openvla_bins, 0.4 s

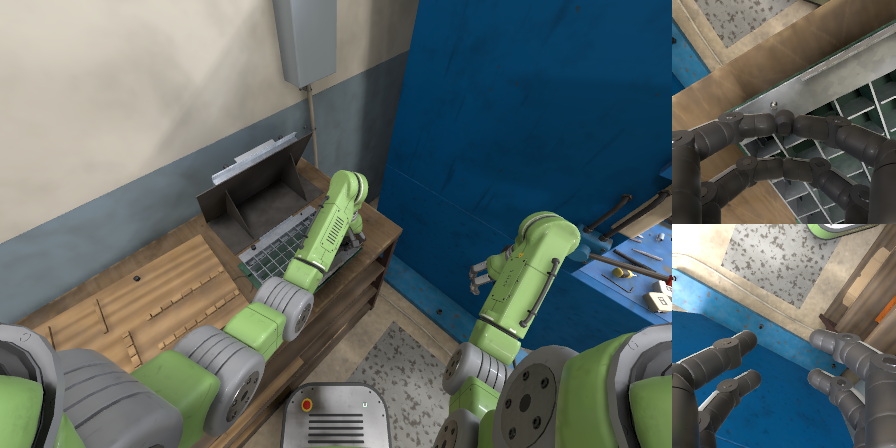R 414 172 710, 0 60 80, -97 -18 13, 40, tips 18 -28 146, 18 28 147, -18 28 147, -18 -28 147. L 26 66 826, -2 61 80, -97 20 -17, 9, tips 18 12 130, 18 -13 130, -18 -5 130, -18 5 130. Base. Head 0 53. Camera 778, 0 -60 -80

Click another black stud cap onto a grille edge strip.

128 128 128 128 128 128 81 128 128 128 128 128 128 128 128 128 128 128 128 132 127 129 128 128 128 0 128 128 128 128 128 128 128 128 128 128 128 128 128 128 128 128 128
